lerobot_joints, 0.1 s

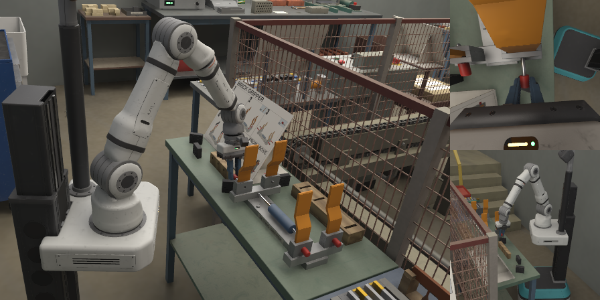R joints -39 22 120 -19 42 120, 426 230 898, 9 -20 -98, -92 -39 -1, 16. Torso joints 461. Base. Camera 236 -1028 1657, 10 88 -46, 99 -7 9
{"j1.pos": -38.5, "j2.pos": 22.3, "j3.pos": 120.5, "j4.pos": -18.8, "j5.pos": 41.7, "j6.pos": 120.0, "grip.pos": 15, "t1.pos": 461.1, "forward.pos": 0.0, "left.pos": 0.0, "turn_left.pos": 0.0}

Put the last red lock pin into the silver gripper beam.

{"j1.pos": -37.7, "j2.pos": 22.2, "j3.pos": 120.7, "j4.pos": -19.0, "j5.pos": 41.5, "j6.pos": 119.5, "grip.pos": 0, "t1.pos": 461.1, "forward.pos": -0.2, "left.pos": 0.0, "turn_left.pos": 0.0}
